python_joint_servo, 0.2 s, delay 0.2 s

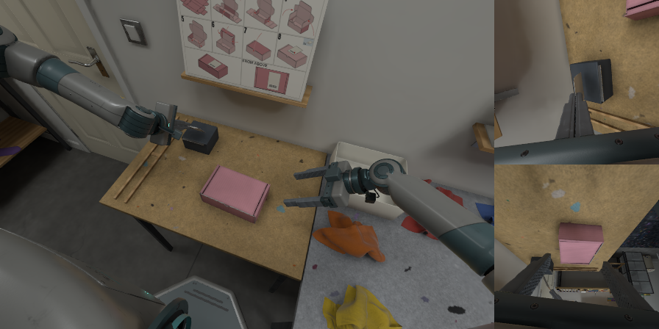R joints 72 66 -93 105 128 -49 110, 540 -242 173, -2 75 -66, -99 6 10, 100. L joints 94 41 -122 126 25 -72 18, 656 199 183, 70 1 -71, -71 0 -70, 0. Torso joints 825. Base. Camera 163 -218 791, 54 19 -82, 34 -94 1
right.servo_j([1.250, 1.157, -1.619, 1.825, 2.225, -0.862, 1.922])
right.gripper.move(0.100)
left.servo_j([1.638, 0.708, -2.134, 2.200, 0.434, -1.251, 0.316])
left.gripper.move(0.000)
torso.move(0.825)
base.move(0.000, 0.000, 0.000)

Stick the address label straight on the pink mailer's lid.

left.servo_j([1.637, 0.710, -2.135, 2.200, 0.433, -1.250, 0.315])
